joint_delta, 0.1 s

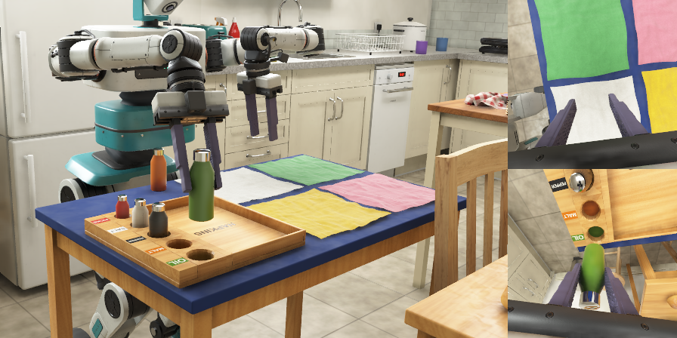R joints 98 26 -92 40 -104 72 -145, 749 -353 168, 47 -17 -87, 34 94 0, 44. L joints 103 34 -90 114 100 -102 -12, 383 153 134, 1 17 -98, 100 -2 0, 64. Torso joints 240. Base. Camera 1566 -1006 480, -70 67 -26, 68 73 3

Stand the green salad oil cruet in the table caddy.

R494501499502498494503494 B500500500
